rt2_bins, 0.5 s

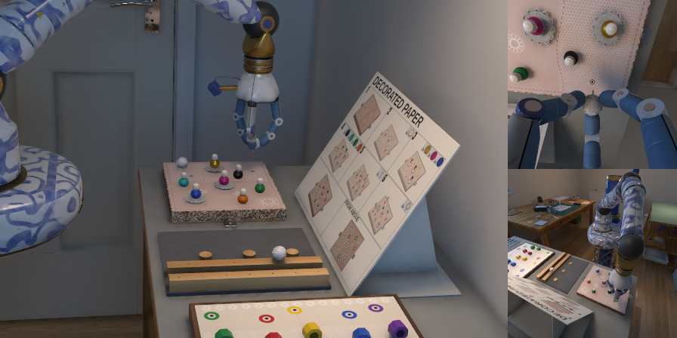R 580 259 877, 0 0 -100, 40 91 0, 19, tips 0 -17 146, 15 9 146, -15 9 146. Base. Camera 254 -1365 1474, 18 91 -37, 98 -18 5

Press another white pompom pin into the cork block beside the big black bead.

0 128 128 114 126 121 128 249 128 129 128 127 127 128 130 127 128 128 128 128
